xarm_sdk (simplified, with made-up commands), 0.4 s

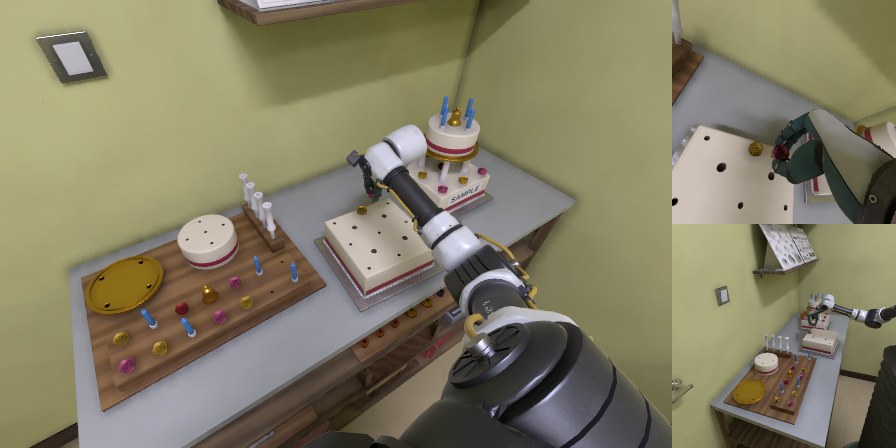R 505 -583 172, 0 1 -100, 89 -46 -1, 19, tips 15 29 125, 24 63 126, 6 64 125, -10 43 56, -22 42 51. Base. Head -41 44. Camera 53 -60 717, 54 -47 -70, -66 -76 0
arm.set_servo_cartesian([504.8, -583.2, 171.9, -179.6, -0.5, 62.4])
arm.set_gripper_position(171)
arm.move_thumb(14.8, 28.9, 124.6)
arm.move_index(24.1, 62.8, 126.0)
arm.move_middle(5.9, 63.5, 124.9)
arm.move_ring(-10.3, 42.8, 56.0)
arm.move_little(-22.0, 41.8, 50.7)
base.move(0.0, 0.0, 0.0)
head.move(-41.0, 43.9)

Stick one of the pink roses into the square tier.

arm.set_servo_cartesian([505.0, -646.8, 146.9, -180.0, -0.2, 52.7])
arm.set_gripper_position(39)
arm.move_thumb(16.8, 43.1, 121.1)
arm.move_index(22.4, 54.2, 123.6)
arm.move_middle(5.8, 58.2, 123.0)
arm.move_ring(-10.6, 42.2, 55.8)
arm.move_little(-21.6, 41.8, 50.5)
head.move(-40.9, 43.9)
